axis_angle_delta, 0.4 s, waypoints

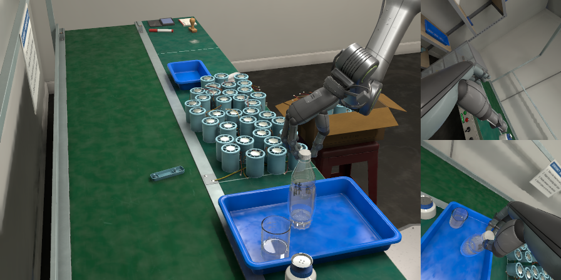R 634 -377 230, 1 0 -100, 58 -82 0, 20, tips 19 34 148, 25 73 150, 5 71 149, -15 65 145, -32 67 130. L 684 378 276, 37 -92 9, -93 -37 2, 114, tips 18 13 147, 25 -124 148, 5 -124 149, -15 -125 145, -33 -123 122. Camera 1721 24 894, -75 -46 -48, -52 86 -2

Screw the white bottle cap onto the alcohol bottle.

right position: 0.0 0.0 -0.1; rotation: -0.71 0.69 0.13 0.1; gripper: 0.5; thumb: 0.5 3.6 -1.4; index: -0.2 -2.4 -0.9; middle: 0.1 -1.1 -0.5; little: 0.0 0.0 0.0
left position: 0.1 0.0 0.0; rotation: 0.88 -0.44 -0.16 0.1
